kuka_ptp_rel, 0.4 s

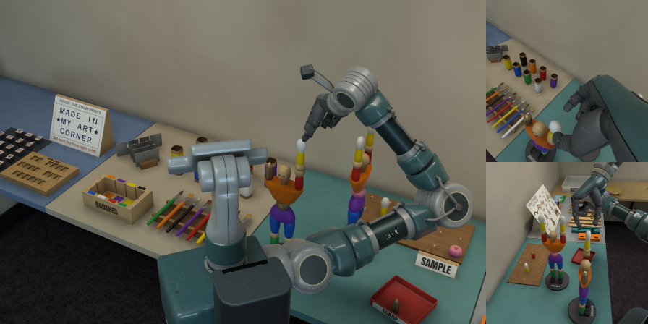R joints -33 96 93 118 100 -103 75, 366 -304 448, 19 39 -90, 87 -49 -3, 20, tips 15 22 124, 15 72 126, 6 43 74, -10 40 66, -21 39 59. Torso joints 575. Base. Camera -730 219 1187, 78 -26 -57, -32 -95 -1

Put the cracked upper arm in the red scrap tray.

PTP_REL {A1 -3.57, A2 15.34, A3 -5.82, A4 -2.14, A5 -5.51, A6 -2.30, A7 7.49}
GRIP(20.6)
SET_torso({t1 -0.9})
